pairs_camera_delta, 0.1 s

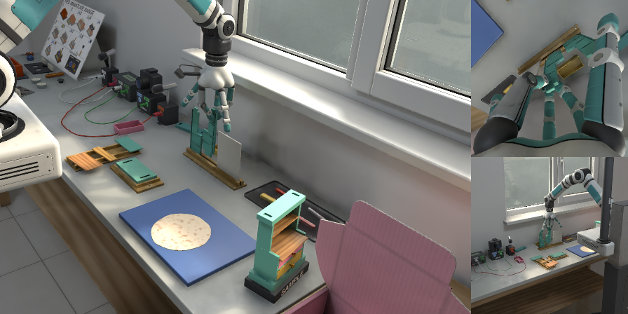R -62 -120 1312, -7 88 47, 76 -26 59, 4, tips 0 -9 146, 101 -32 140, 6 8 147, -6 8 147, -100 -32 139. Base. Camera 1461, 7 -88 -47

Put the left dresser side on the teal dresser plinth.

position x=-17 y=-11 z=-19 rotation rx=+0.4 ry=-6.8 rz=-3.6 grip=-4 thumb thumb_x=+0 thumb_y=+11 thumb_z=-7 index index_x=+0 index_y=+0 index_z=+0 middle middle_x=-7 middle_y=-8 middle_z=-6 ring ring_x=+6 ring_y=-9 ring_z=-6 little little_x=+6 little_y=+2 little_z=+4 | base forward=+0 left=+0 turn_left=+0.0
